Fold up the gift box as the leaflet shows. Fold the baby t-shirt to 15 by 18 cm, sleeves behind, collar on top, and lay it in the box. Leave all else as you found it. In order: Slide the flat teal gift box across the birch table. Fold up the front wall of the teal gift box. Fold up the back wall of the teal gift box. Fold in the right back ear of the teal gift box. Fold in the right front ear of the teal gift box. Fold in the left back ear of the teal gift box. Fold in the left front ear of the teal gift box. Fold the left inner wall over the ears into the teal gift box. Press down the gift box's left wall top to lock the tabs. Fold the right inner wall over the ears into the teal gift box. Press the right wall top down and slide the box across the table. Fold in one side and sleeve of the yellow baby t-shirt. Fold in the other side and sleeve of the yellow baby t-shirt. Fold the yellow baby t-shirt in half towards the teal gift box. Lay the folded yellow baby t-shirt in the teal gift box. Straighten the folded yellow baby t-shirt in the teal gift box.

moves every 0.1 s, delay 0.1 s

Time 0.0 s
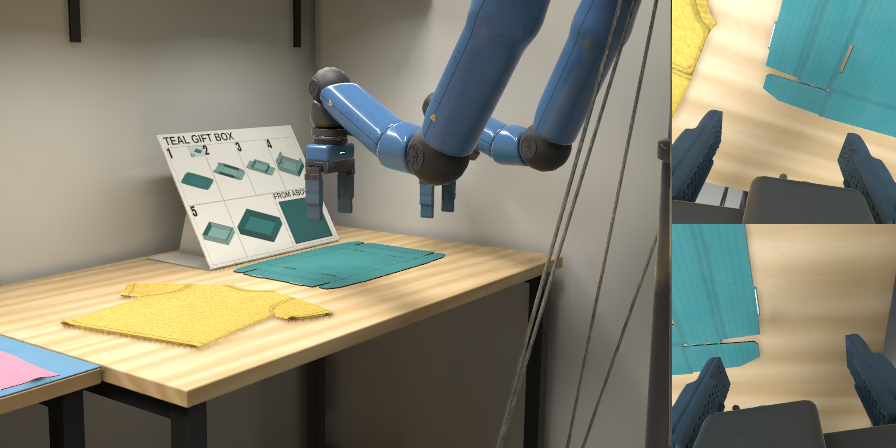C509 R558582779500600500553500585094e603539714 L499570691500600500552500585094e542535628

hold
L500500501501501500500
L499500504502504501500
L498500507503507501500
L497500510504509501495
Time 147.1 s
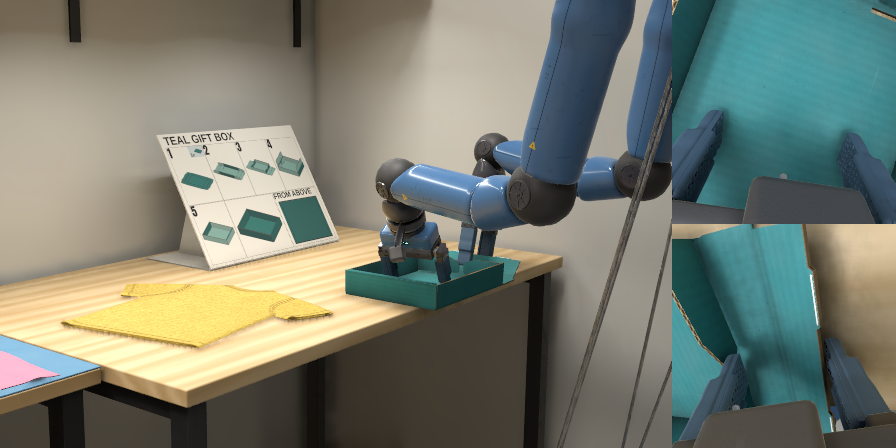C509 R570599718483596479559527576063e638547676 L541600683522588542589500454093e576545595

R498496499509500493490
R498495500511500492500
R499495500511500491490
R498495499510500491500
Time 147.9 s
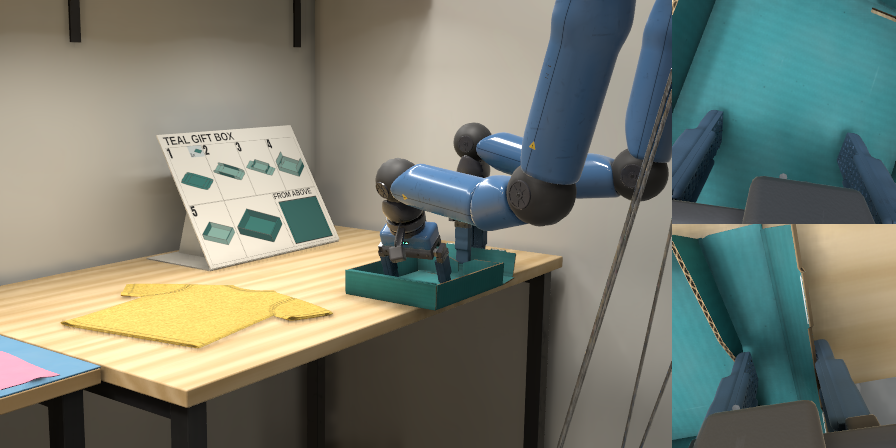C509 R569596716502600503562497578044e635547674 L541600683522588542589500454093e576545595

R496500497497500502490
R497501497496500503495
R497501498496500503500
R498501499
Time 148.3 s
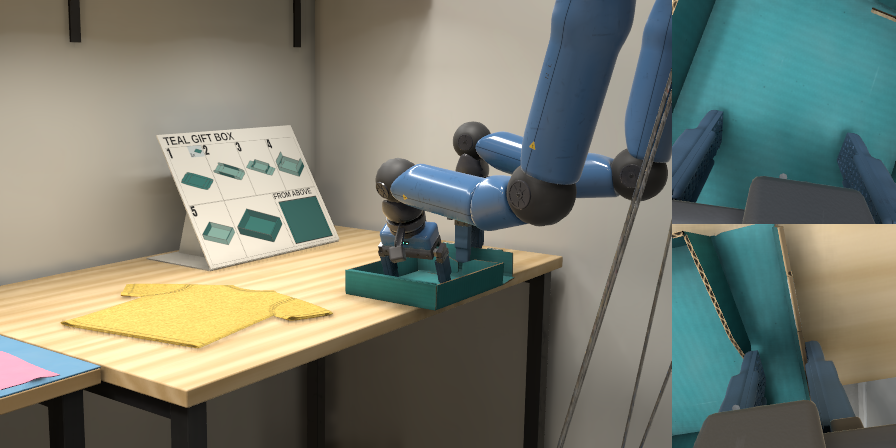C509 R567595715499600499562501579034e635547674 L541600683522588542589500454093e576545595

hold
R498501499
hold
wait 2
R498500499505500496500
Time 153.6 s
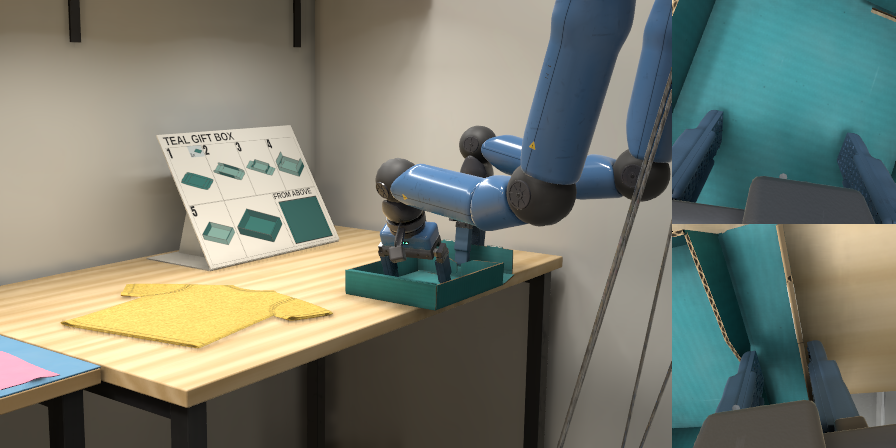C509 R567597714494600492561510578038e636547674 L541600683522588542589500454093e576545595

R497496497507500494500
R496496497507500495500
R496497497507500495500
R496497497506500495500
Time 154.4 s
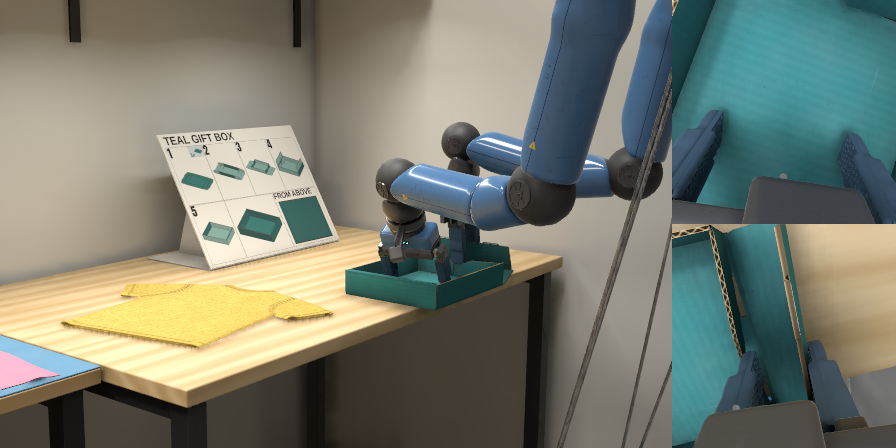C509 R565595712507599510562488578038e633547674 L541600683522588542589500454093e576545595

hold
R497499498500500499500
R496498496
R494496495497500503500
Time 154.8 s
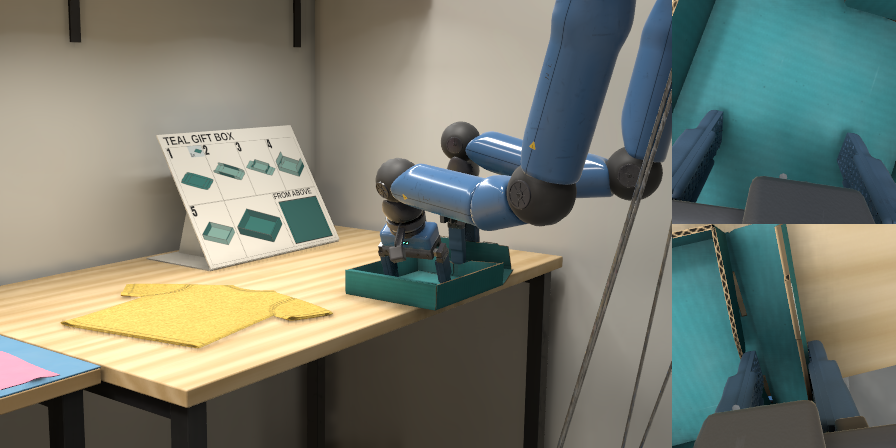C509 R565594712508599510561487578038e632547674 L541600683522588542589500454093e576545595

R494496494493500506503
R493497492491500507500
R492498491491500506500
R492500492493500505500
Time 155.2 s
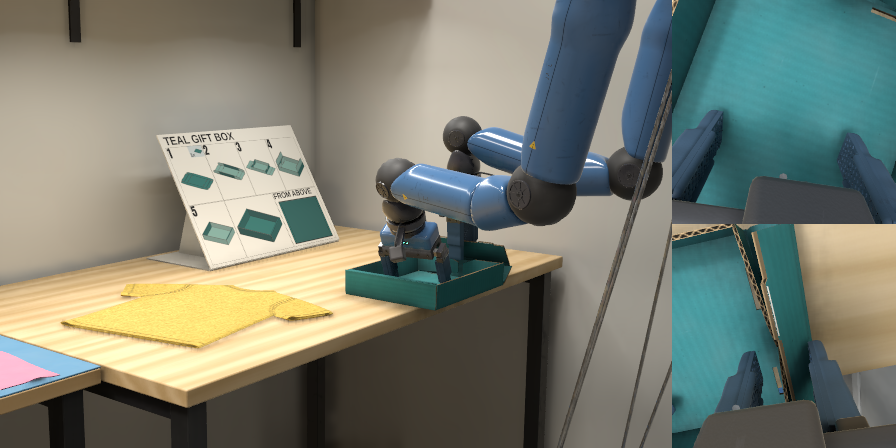C509 R563592710502600503562496578039e633547674 L541600683522588542589500454093e576545595

R493502493495500504500
R493503493
R493504493
hold
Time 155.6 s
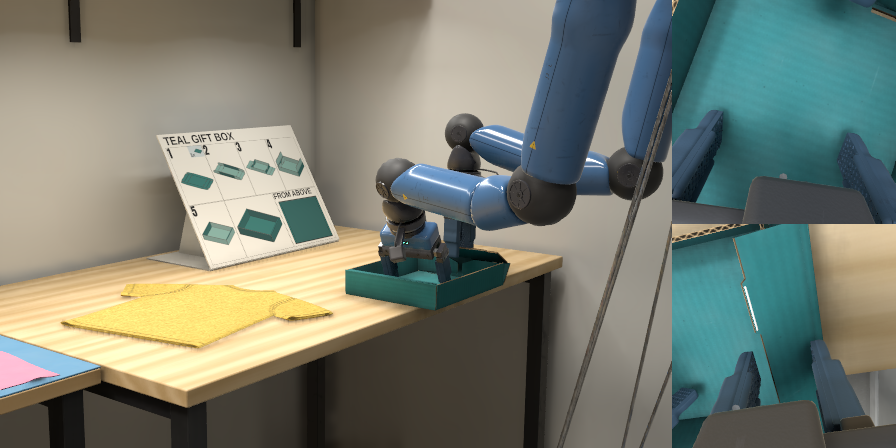C509 R561591707497600497562504578042e633547674 L541600683522588542589500454093e576545595

R497504498
hold
hold
hold
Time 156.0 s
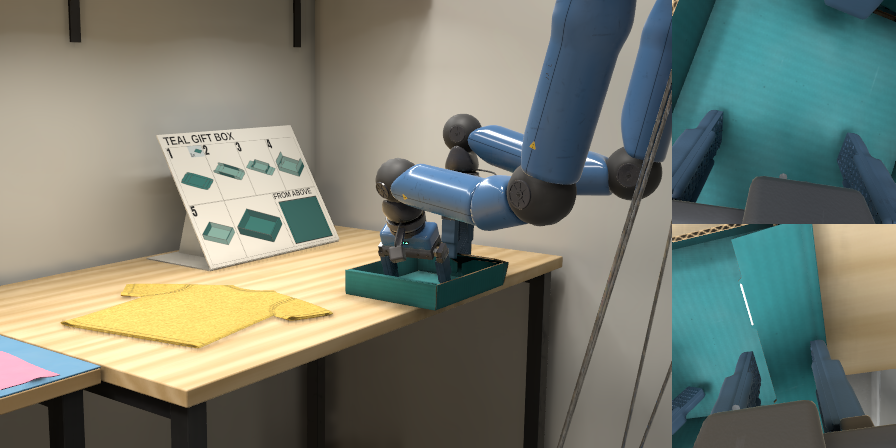C509 R560591706497600497562504578042e633547674 L541600683522588542589500454093e576545595

R497504498498500501500
R495504496497500502500
R495504496497500502500
R495504496497500502500
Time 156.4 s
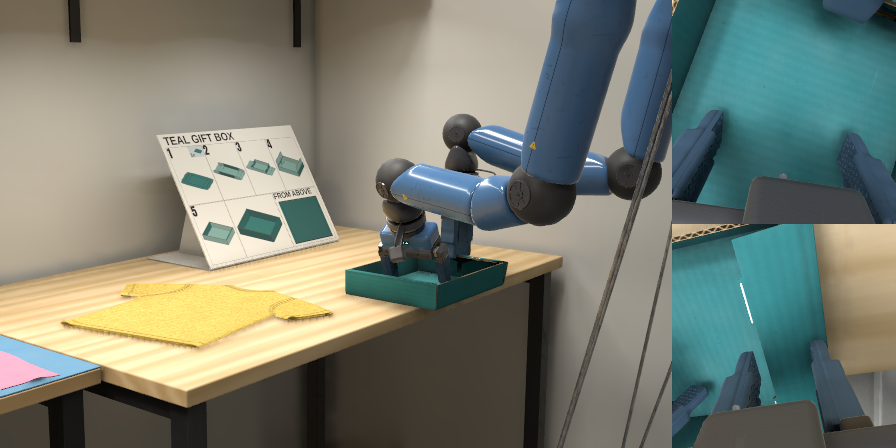C509 R560591705496600495562506578042e632547674 L541600683522588542589500454093e576545595

R495504496
R496504497
hold
hold
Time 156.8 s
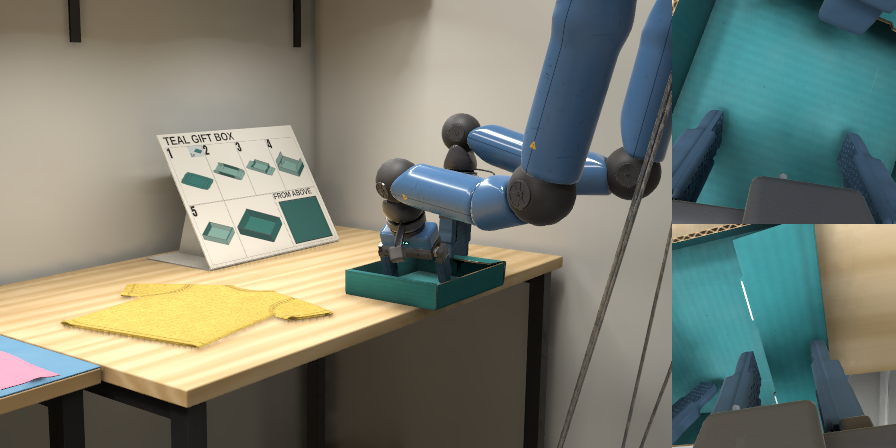C509 R558591703495600494562508578042e632547674 L541600683522588542589500454093e576545595

R498505500
hold
hold
R499505502499500501493
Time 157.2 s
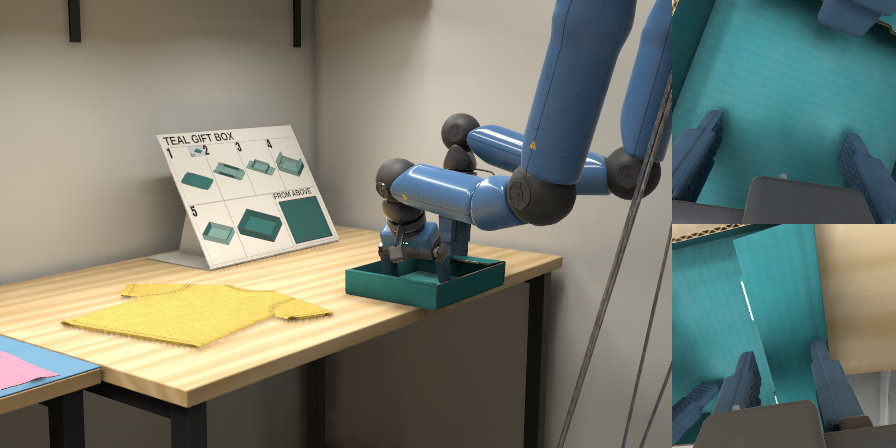C509 R558591703495600494562508578042e632547674 L541600683522588542589500454093e576545595

R500505503499500501486
R501505504
R501506504499500501480
R501506504
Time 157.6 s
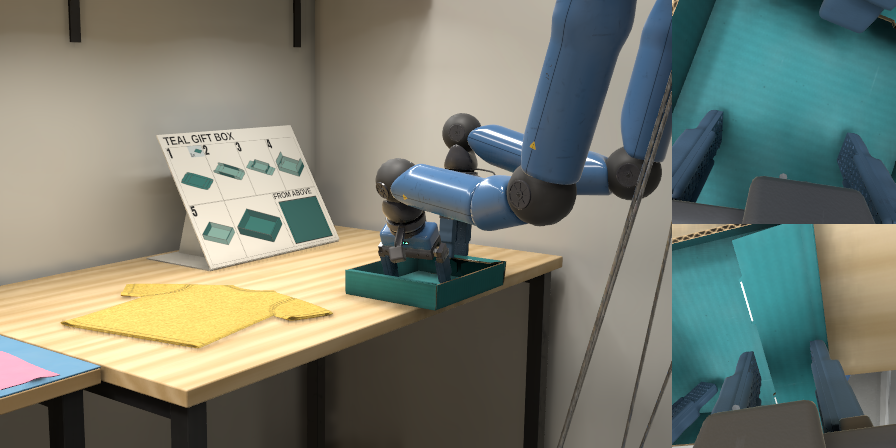C509 R559591704495600494562508578042e632547674 L541600683522588542589500454093e576545595

R501505504500500500487
R501505504
R501505504
R501505503501500499500
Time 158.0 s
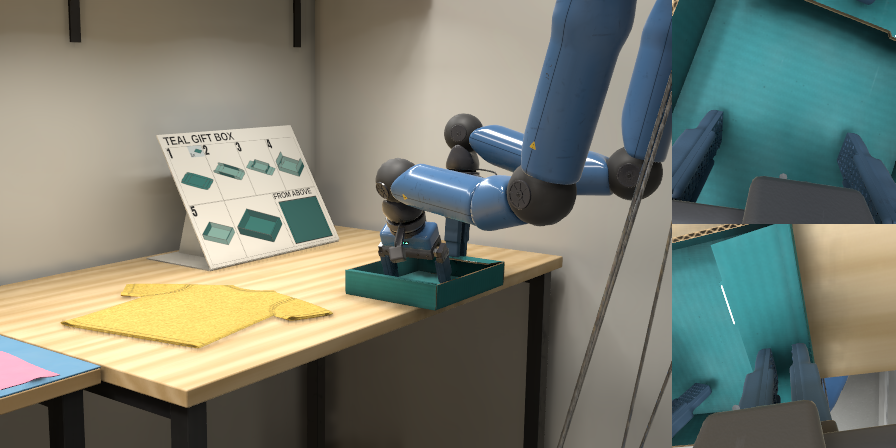C509 R560591705495600494562508578014e633547674 L541600683522588542589500454093e576545595

R500506502503500498500
R499506501507499495500
R499506501510500491500
R499506501512500490500
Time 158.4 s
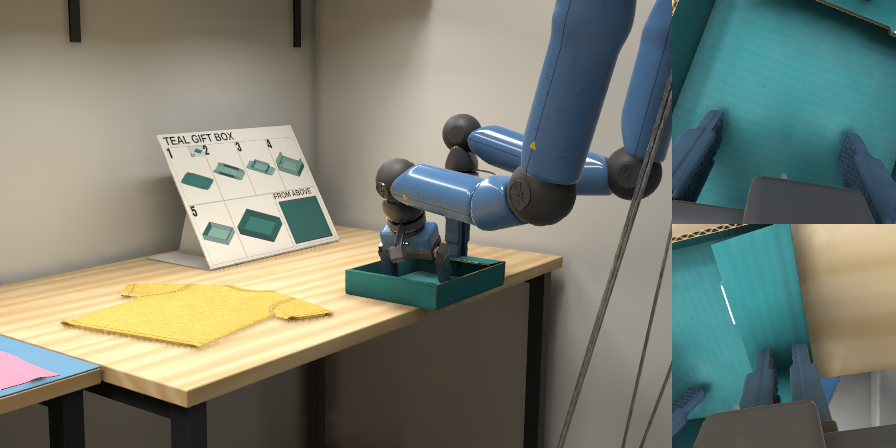C509 R560591705499600500562501578015e632547674 L541600683522588542589500454093e576545595

R499506501514500489500
R499505502514500489500
R500504502512499491508
R501504503508500493500
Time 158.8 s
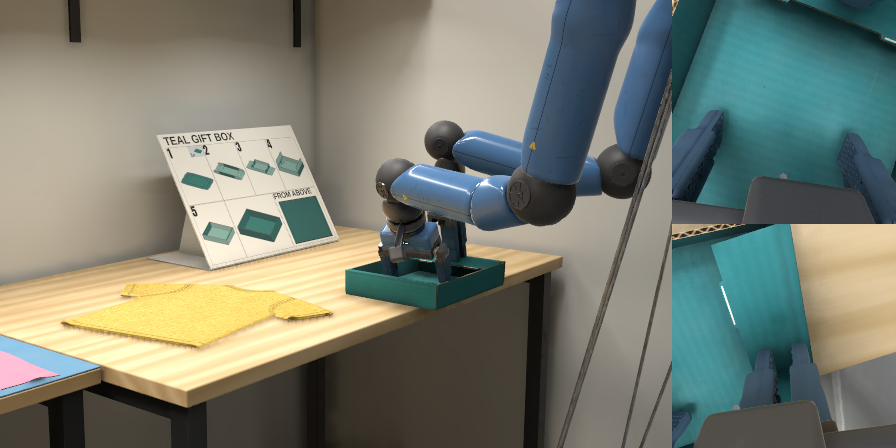C509 R560592705515597520560475576014e627546673 L541600683522588542589500454093e576545595

R502504505504500496516
R503503505
R503503505499500501509
R504503506496500502500
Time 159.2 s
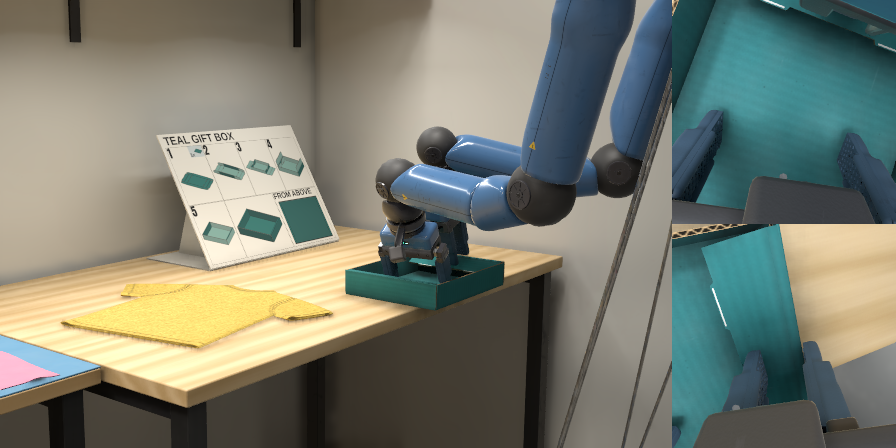C509 R561592706521594528558465574031e625546673 L541600683522588542589500454093e576545595

R503504505494500504500
R503504505
hold
hold
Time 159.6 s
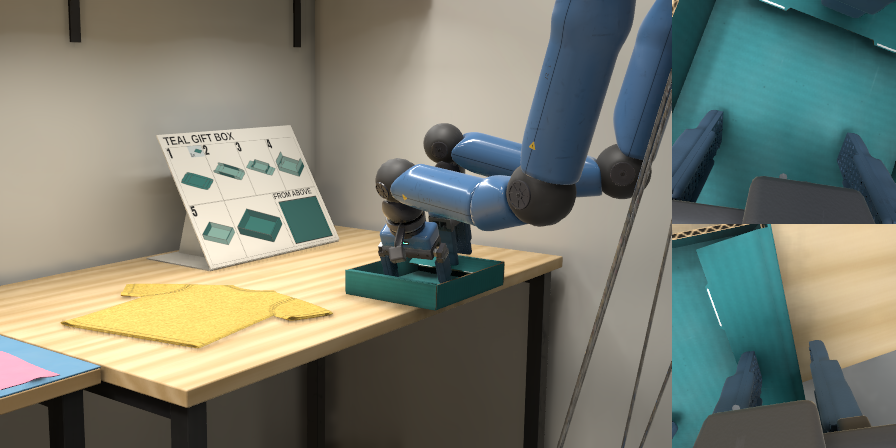C509 R561593707516596521559473576040e628546673 L541600683522588542589500454093e576545595

hold
R501505503496500503500
R501507503491500506495
R501509502490501508500
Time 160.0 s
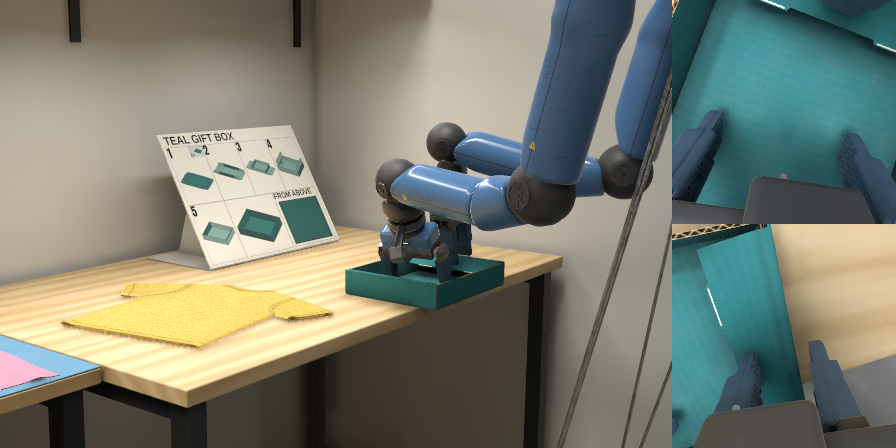C509 R561593707512598517560479577039e629546673 L541600683522588542589500454093e576545595

R501511501490501508500
R500512501491500506500
R501513501493500505500
R501512502496500502500
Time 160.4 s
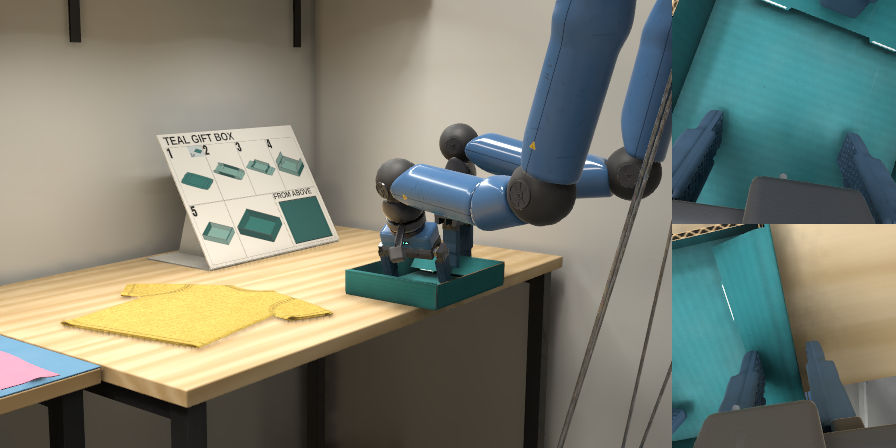C509 R561596707501600502562498579035e632547674 L541600683522588542589500454093e576545595

R501512502
R501510502
R501509501
R501509501
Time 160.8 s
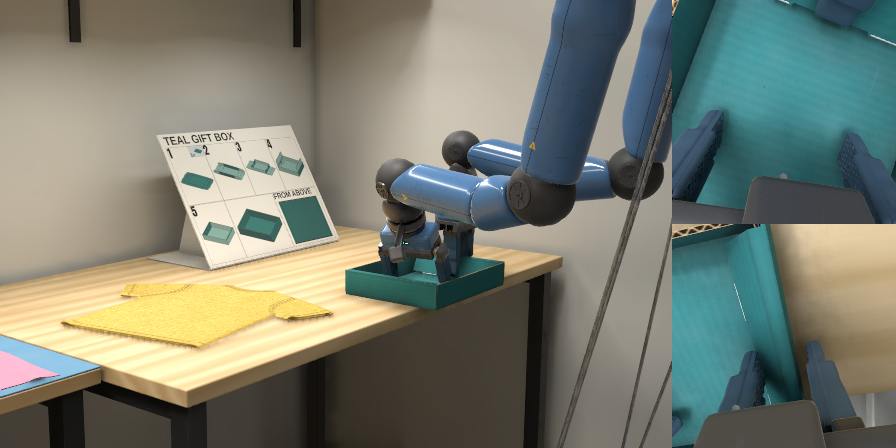C509 R561599707499600500562500579035e633547674 L541600683522588542589500454093e576545595

R501508501
R501506501
hold
hold
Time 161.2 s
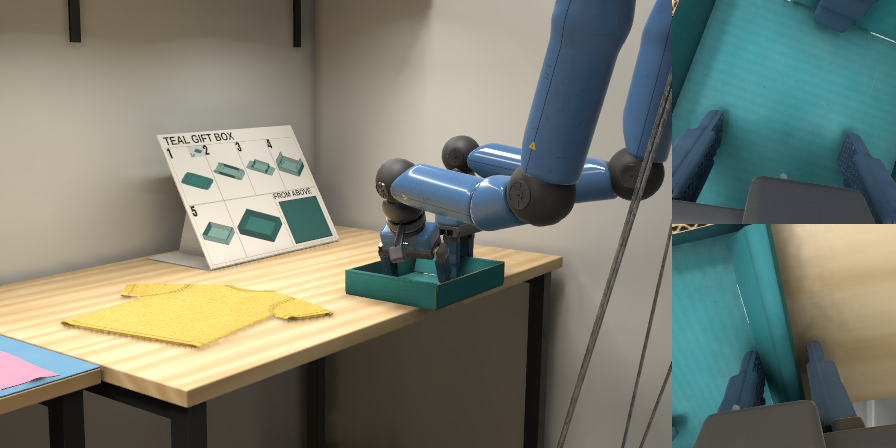C509 R561601707500600500562500579036e634547674 L541600683522588542589500454093e576545595

hold
R501502502500500500494
R501501503500500500488
R502501504
R502501504500500499481
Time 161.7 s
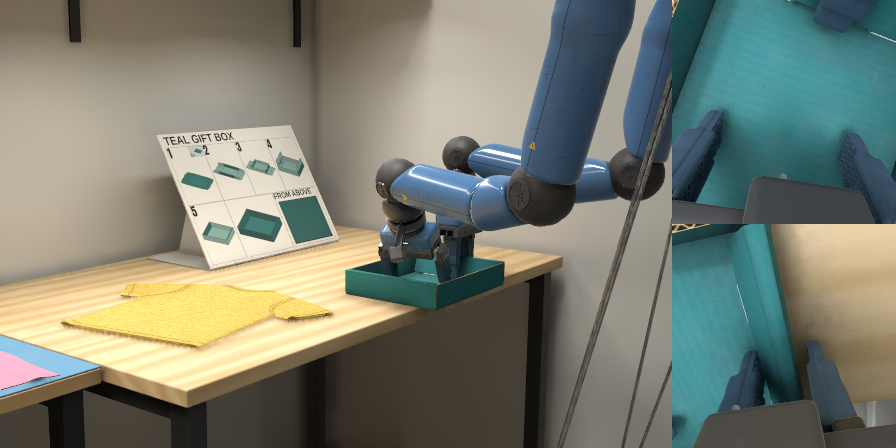C509 R561602707499600500561501579032e634547674 L541600683522588542589500454093e576545595

R503501505
R503501506501501499490
R503501505501501499490
R502501504502501498490
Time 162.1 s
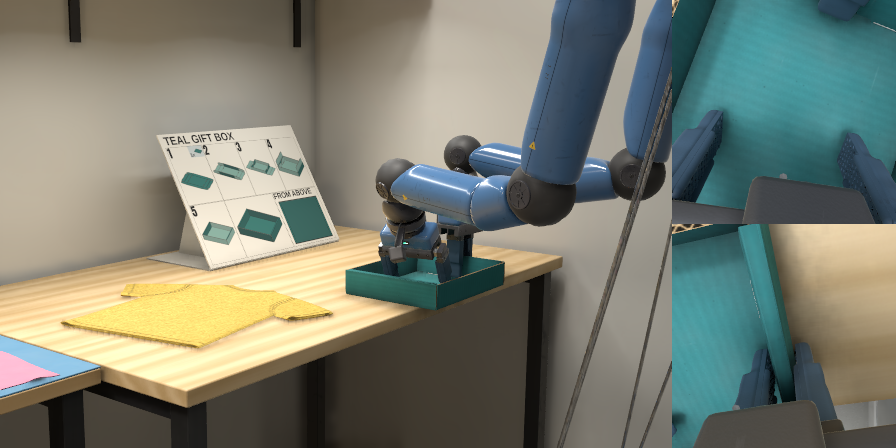C509 R562601708498600498561502579017e634547674 L541600683522588542589500454093e576545595

R502502504504501497492
R502502503505501496493
R502503503506501495500
R501504503506500494500
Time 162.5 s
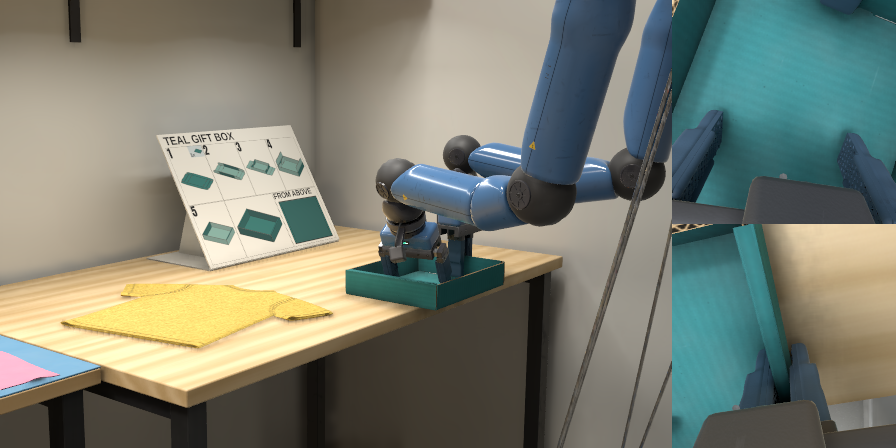C509 R562601708501600502562498579014e634547674 L541600683522588542589500454093e576545595

R501504503506500495500
R501505503505501495500
hold
hold
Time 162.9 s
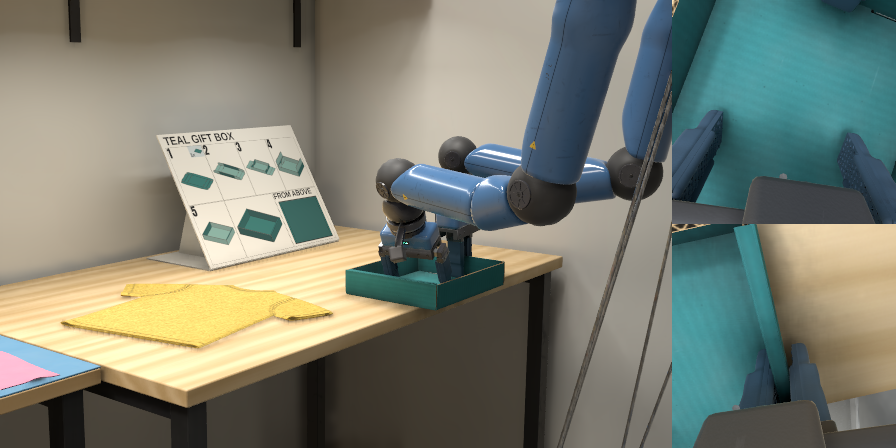C509 R563601709505599509561490578014e633547673 L541600683522588542589500454093e576545595

hold
R501505502503501496500
R501506502505501495500
R501506502506501494500
R501506502505501495500
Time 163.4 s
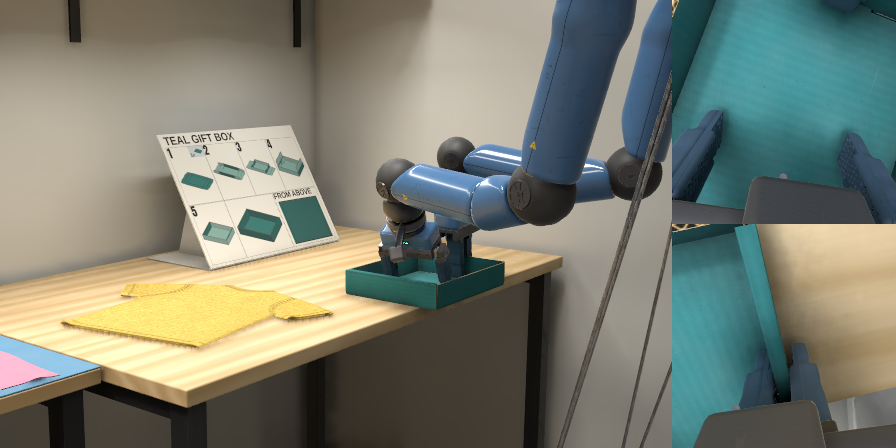C509 R563601709507599511561487578015e632547673 L541600683522588542589500454093e576545595

R500506502504501496500
R500506502503501496510
R500504501501501498509
R500502501499501500514
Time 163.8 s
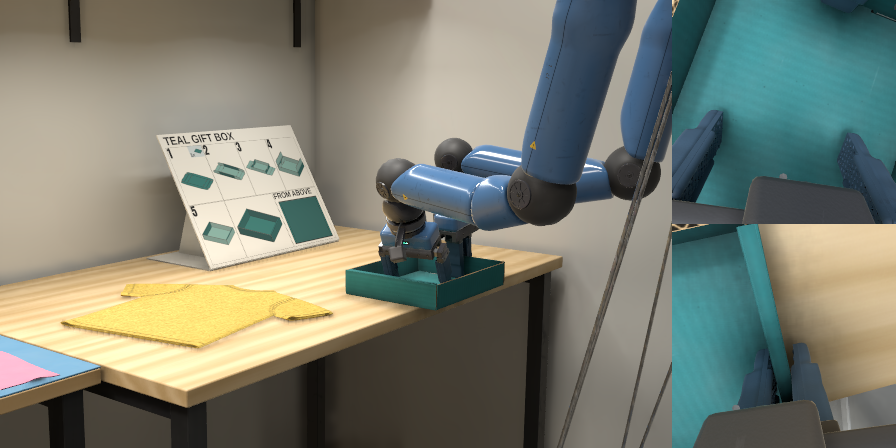C509 R563601709509599513561484578016e632547673 L541600683522588542589500454093e576545595

R499501500496501502500
R498501499494500504500
R499498499493500505500
R499496499493500505500
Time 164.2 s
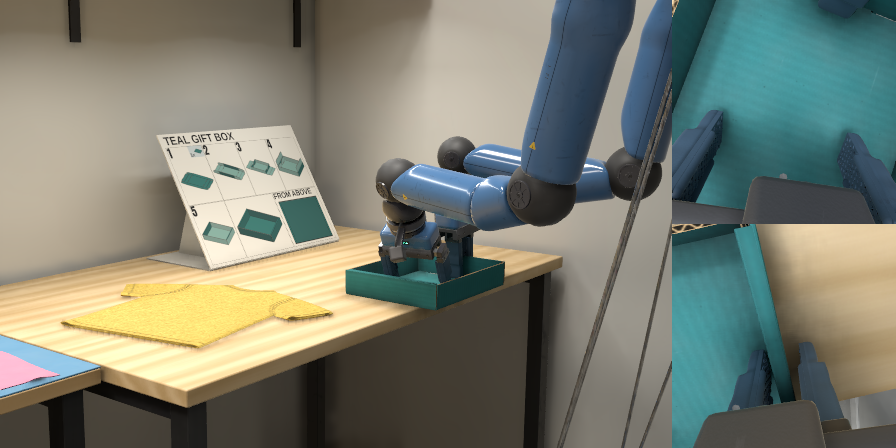C509 R563601709505600507561492578025e633547674 L541600683522588542589500454093e576545595

R499498500496500503500
R499500501
hold
hold
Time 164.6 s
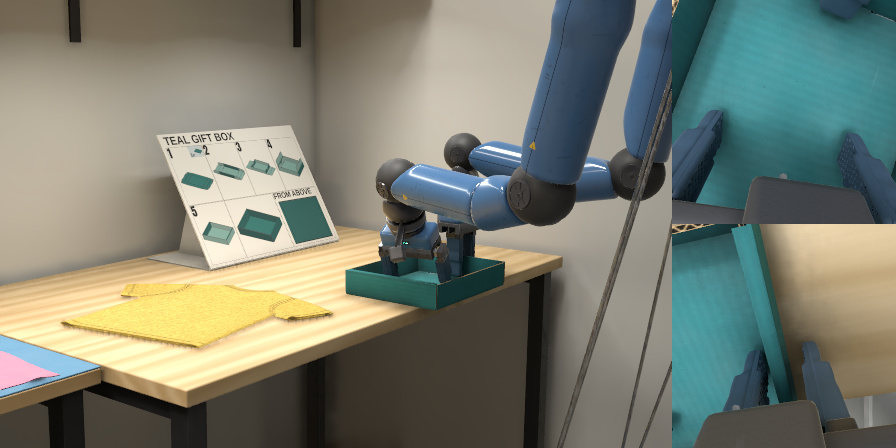C509 R563600709500600500562500579030e634547674 L541600683522588542589500454093e576545595

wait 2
R499493500499500500500
R499485500
R499481501
R500481501
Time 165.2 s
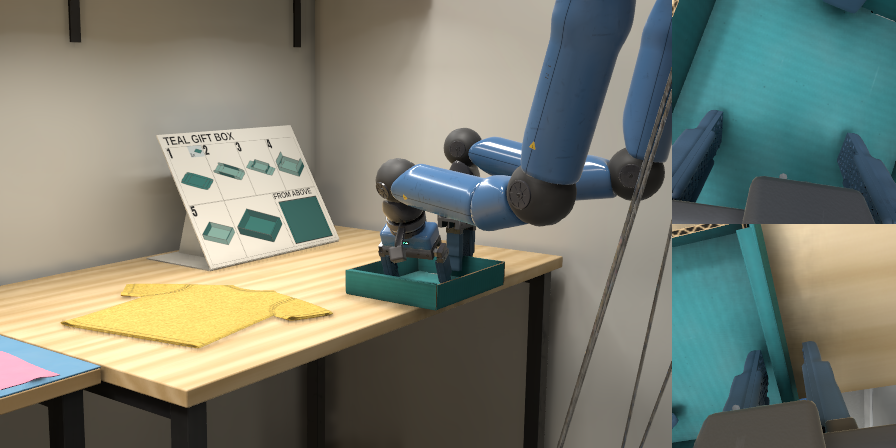C509 R562597709500600500562500579030e634547674 L541600683522588542589500454093e576545595

R500484502
R501488503
R503494505
R504499506
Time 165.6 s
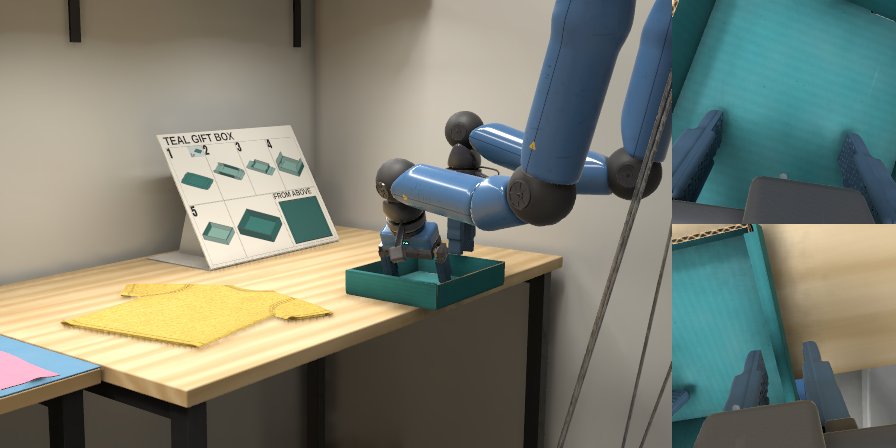C509 R563589709500600500562500579030e633547674 L541600683522588542589500454093e576545595

R504502506
R503505505
R501507503
R499507501
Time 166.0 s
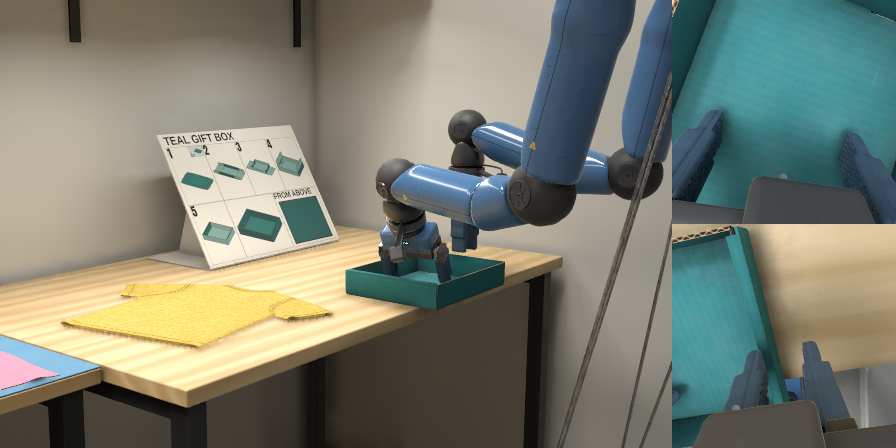C509 R565590712500600500562500579030e634547675 L541600683522588542589500454093e576545595

R499506500
R499506500
R499508500
R500509501
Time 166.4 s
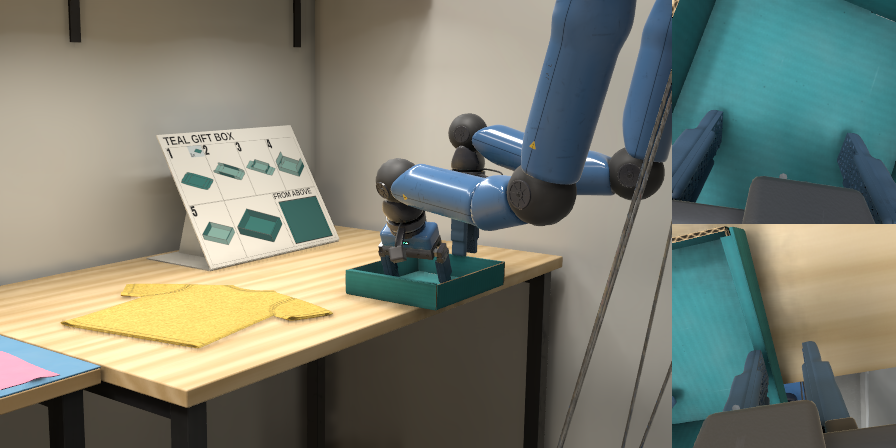C509 R565591712500600500562501579030e634547675 L541600683522588542589500454093e576545595

R500509501
R500510501
hold
hold
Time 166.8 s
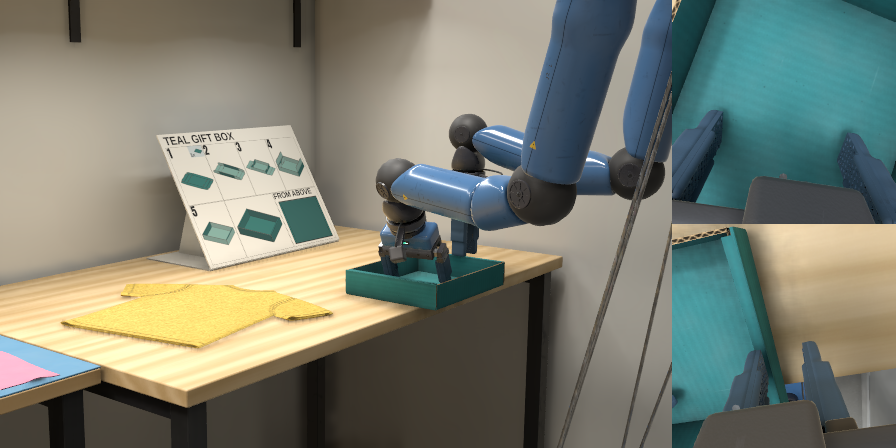C509 R565591711499600499562501579030e634547675 L541600683522588542589500454093e576545595

hold
hold
R500502501
R500494501
R500482501
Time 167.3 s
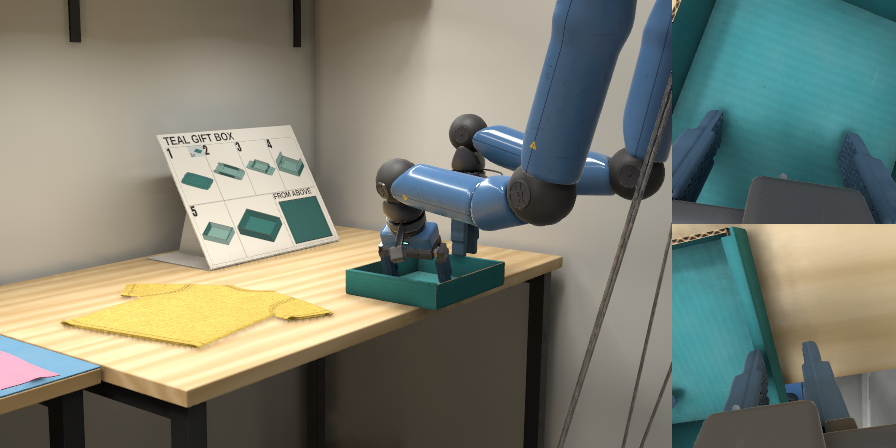C509 R565591712499600499562501579030e634547675 L541600683522588542589500454093e576545595

R499474501502498500500
R498474502503492501500
R497476504504487502503
R495478508505485503500
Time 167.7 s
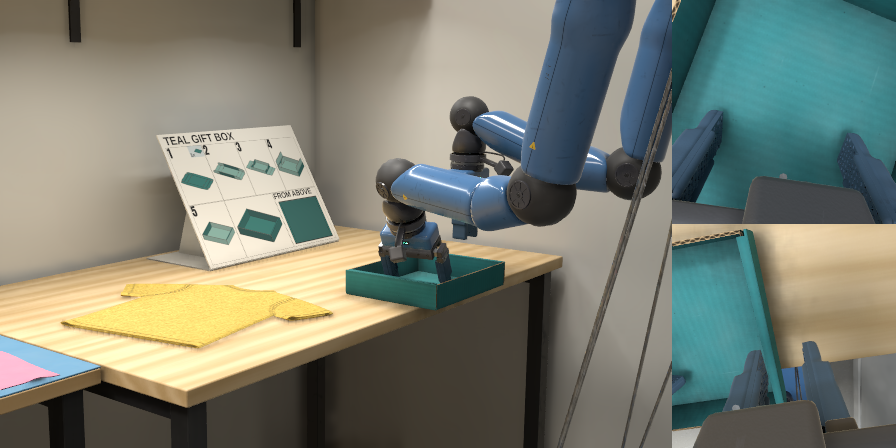C509 R565582712499600502557499582030e632547675 L541600683522588542589500454093e576545595

R493480510505484503504
R492481513504484503500
R491481515505485503500
R490483518505485503500
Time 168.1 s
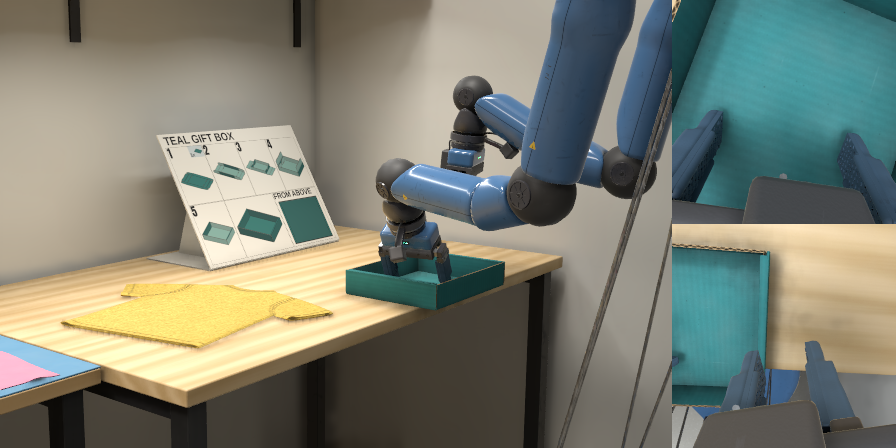C509 R562572716492599508536495593034e630546676 L541600683522588542589500454093e576545595

R488484520505484503503
R487486522505484502500
R485488524505485503500
R484490527505485503500
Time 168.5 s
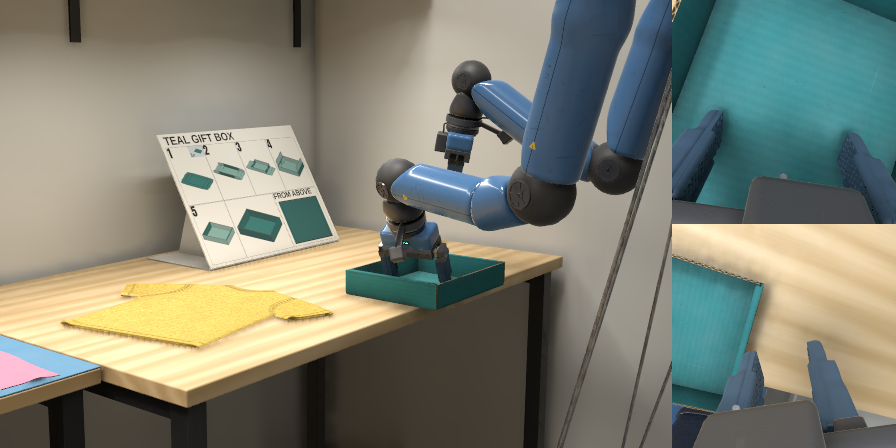C509 R558564724485598513513489599037e626545680 L541600683522588542589500454093e576545595

R484492528505485503500
R484494527504486503500
R485496525504487502503
R487498521504490502500
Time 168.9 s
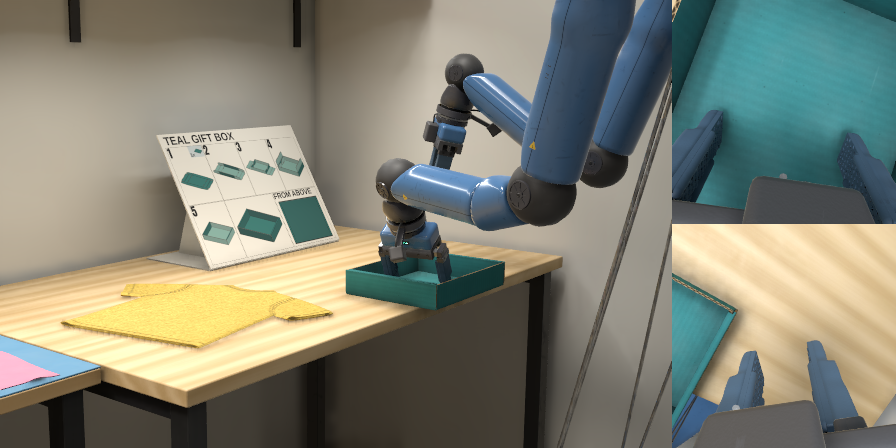C509 R551561736478596515491482598037e621542686 L541600683522588542589500454093e576545595

R491500515503494502500
R495500507501497501500
R498500503
hold
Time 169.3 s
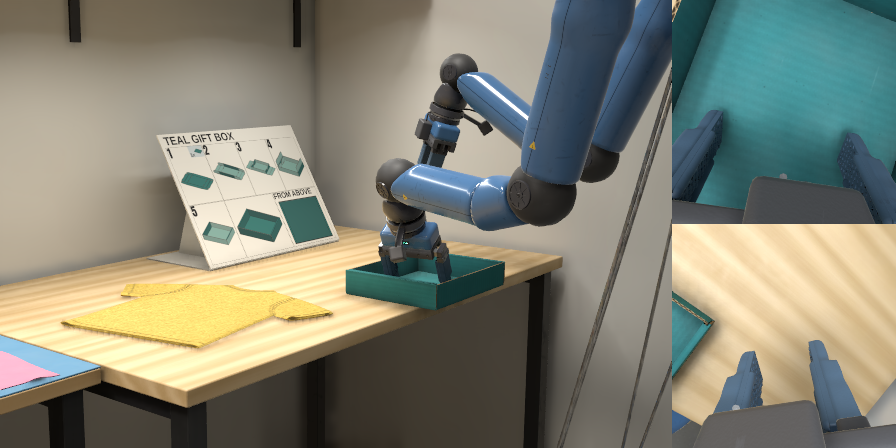C509 R547560743474595516481478596040e618541690 L541600683522588542589500454093e576545595

hold
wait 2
R499501500 L502509498
R499504500e500503500 Le503504497
R499507501e500507500 Le503508497
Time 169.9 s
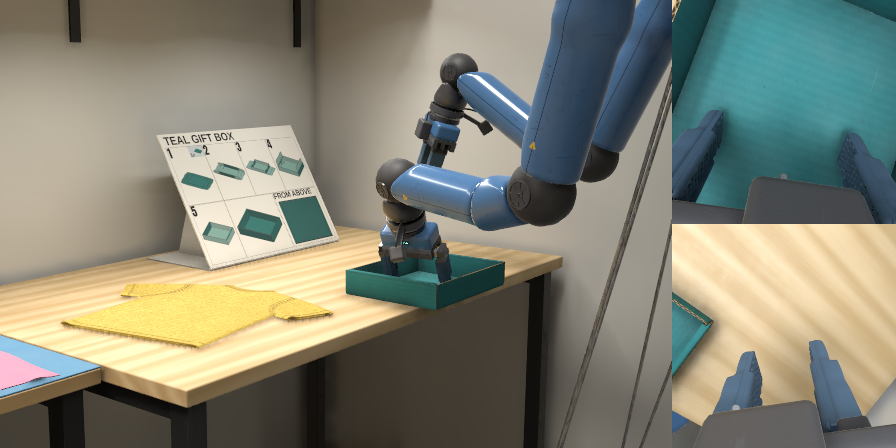C509 R547560743474595516481478596040e618541690 L541600683522588542589500454093e576545595

R499511501e500510500 Le503512497
R499513501e500513500 Le502514497
R500515500e500516500 Le502517497
R500517500e500518500 Le502519498
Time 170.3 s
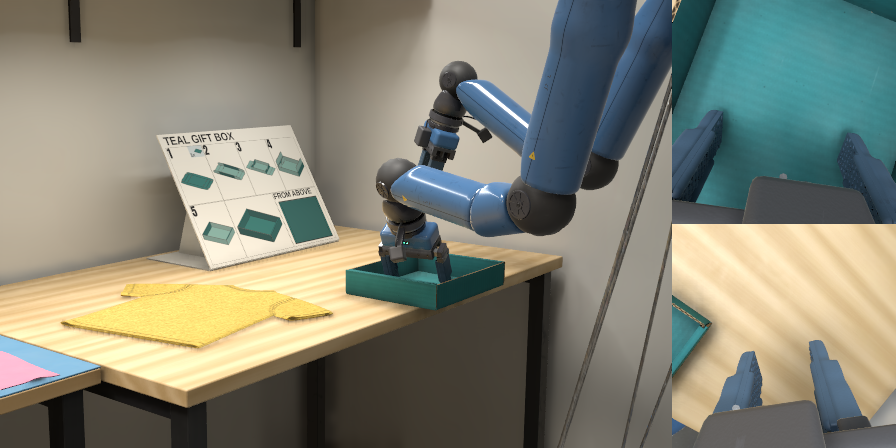C509 R547564743474595516481478596040e618545690 L541600683522588542589500454093e576549595

R499519500e500519500 Le502520498
R499520500e500519500 Le502520498
R499520500e500520500 Le502520499
R500520500e500520500 Le501520499
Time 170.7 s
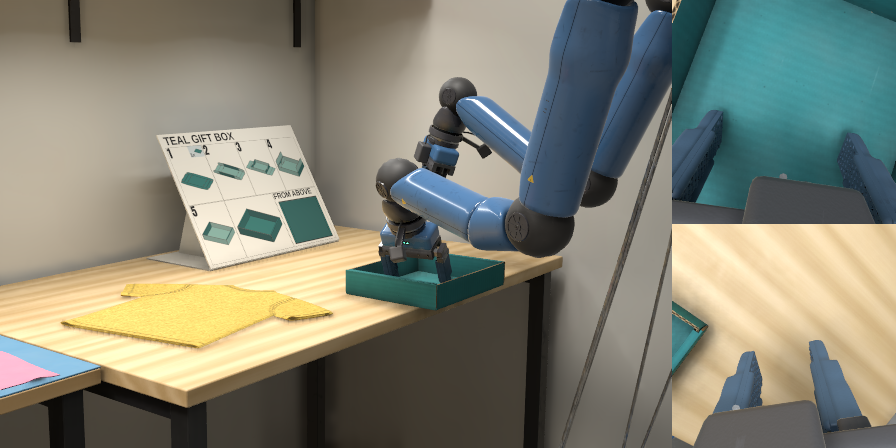C509 R547573743474595516481478596040e618553690 L541600683522588542589500454093e576558595

R500519501e500519500 Le501520499
R499517501e499518501 Le501518499
R499515500e499515500 Le501516499
R500513500e500513500 Le502513499
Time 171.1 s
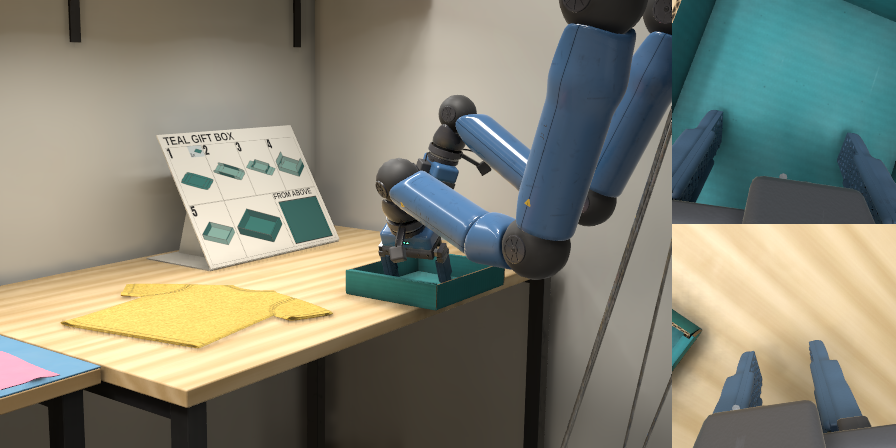C509 R547581743474595516481478596040e618562690 L541600683522588542589500454093e575566596

R500510500e500510500 L502510498e502510498
R499507500e500506500 Le502507498
hold
hold
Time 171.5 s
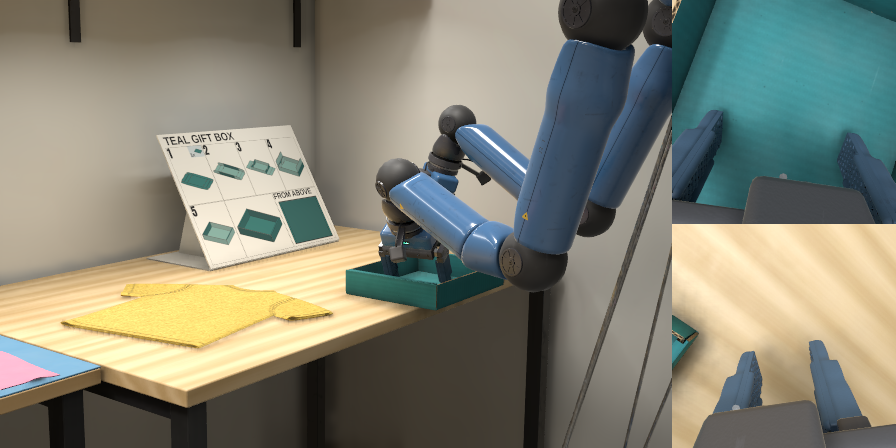C509 R547585743474595516481478596040e618566690 L541600683522588542589500454093e574570597

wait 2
L501511498
hold
L501512499
hold
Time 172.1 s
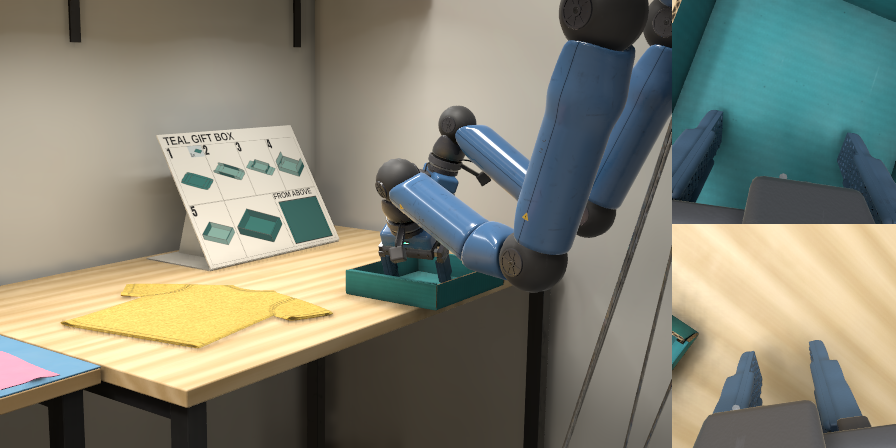C509 R547585743473595516481478596040e618566690 L541600683522588542589500454093e574570597

hold
R499501501500498499500 L498511501
R499500502501496499500 L494510503
R498499503502494499500 L489510507
R496499503502492499500 L485509510
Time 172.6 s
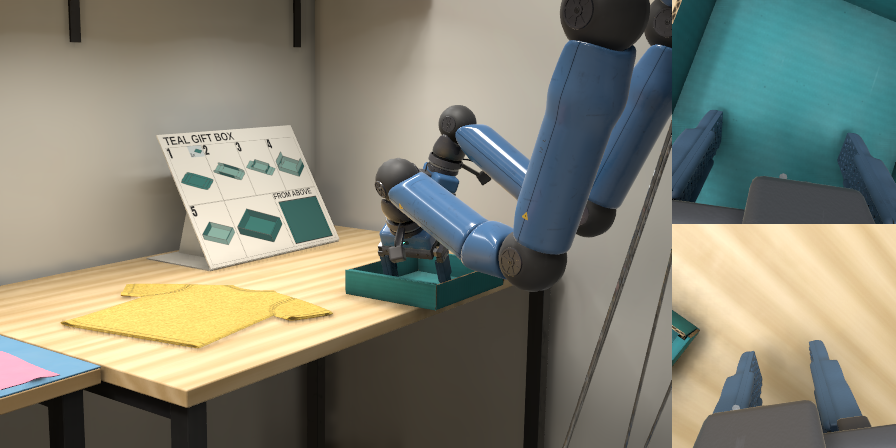C509 R547585743474595516478477595040e618566690 L541600684522588542589500454094e573570598

R496499503502491498500 L482509512
R497499503503490498500 L482509513
R497498503503490498500 L481509513
R496498503502490498500 L481509513
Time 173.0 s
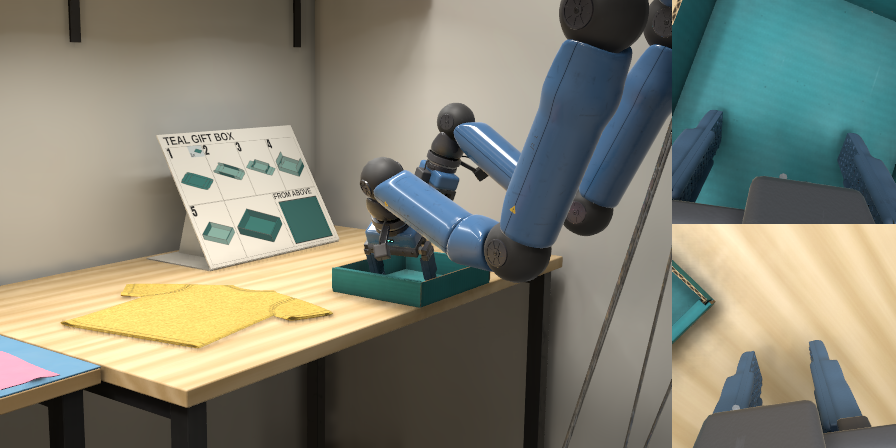C509 R546584744473595517464474590040e617566691 L534601688522588542588500453094e569567603

R496498504502489498500 L480509514
R496498504503489498500 L480509514
R497498503503490498500 L481509513
R497499503503490498500 L481509513
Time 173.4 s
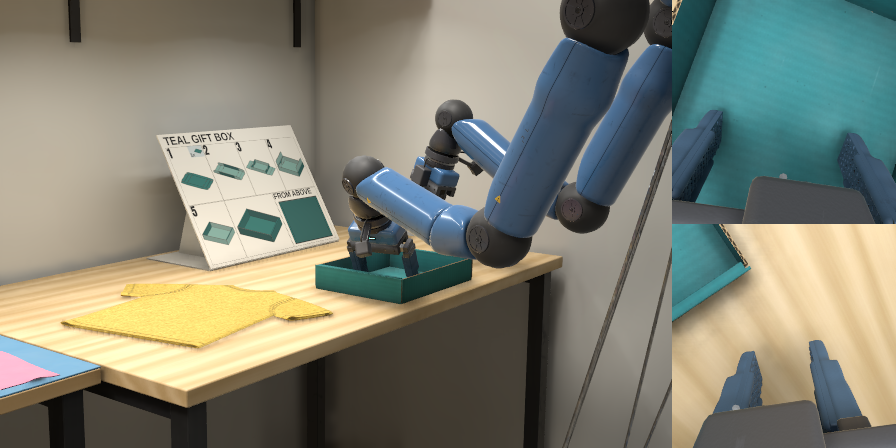C509 R545582745473595516450472582040e615565692 L526601694522588542588500453094e562563609

R497498503503490498500 L480509513
R496498503503490498500 L480509513
R496498503503489498500 L481509513
R496498504502489498500 L481509513
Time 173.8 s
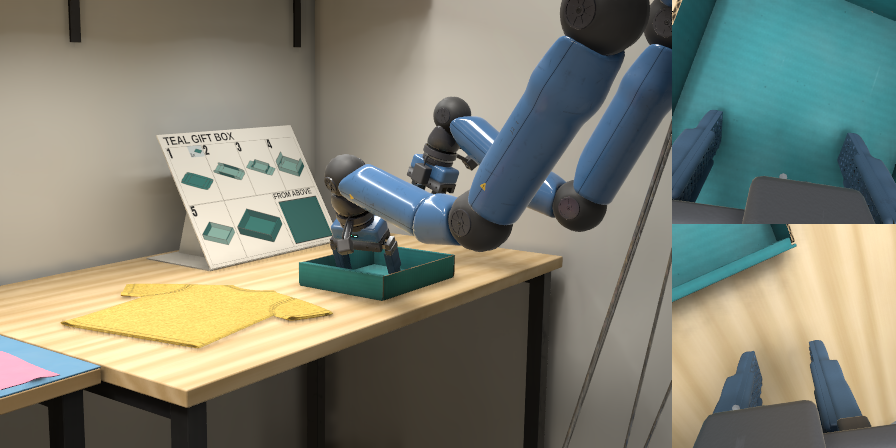C509 R544581746473595517437470571040e614564693 L518601700522588541588500453094e556558615

R496498504502490498500 L481509513
R497499503503490498500 L481509513
R497499503503489498500 L480509513
R496498503503489498500 L480509513
